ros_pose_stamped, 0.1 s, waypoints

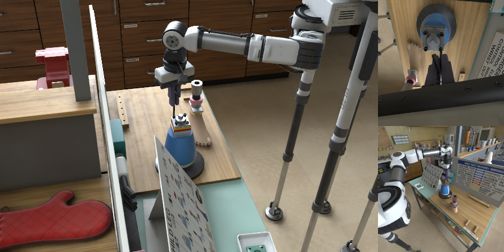R 756 170 1070, 1 -1 -100, 96 29 0, 4. Base. Camera 988 1281 1865, -19 -76 -62, -97 23 3
pose: {position: {x: 0.7558, y: 0.1701, z: 1.0700}, orientation: {x: 0.597, y: 0.802, z: -0.002, w: 0.006}}
gripper: {position: 0.0044}
base: {forward: 0.0000, left: 0.0000, turn_left: 0.000}

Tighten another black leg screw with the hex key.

pose: {position: {x: 0.7554, y: 0.1699, z: 1.0652}, orientation: {x: 0.475, y: 0.880, z: -0.001, w: 0.005}}
gripper: {position: 0.0002}
base: {forward: 0.0000, left: 0.0003, turn_left: 0.000}
